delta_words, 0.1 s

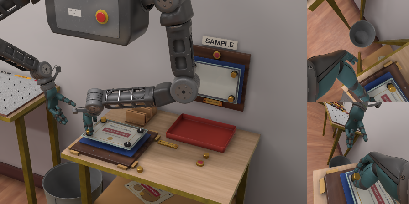R -257 950 1510, -1 100 0, -31 0 95, 20, tips 11 28 124, 24 66 125, 5 62 124, -10 43 56. L -361 931 1619, 78 50 -37, 45 -87 -21, 96, tips 15 12 123, 24 -106 124, 6 -106 125, -10 -41 66. Base. Camera 1025, 1 47 88, 100 -1 0

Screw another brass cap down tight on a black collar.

R right 0 ccw 12 open 11t504494500i500504500m500506501r500499506 L right 0t500500500i500500501m500500500r500500500
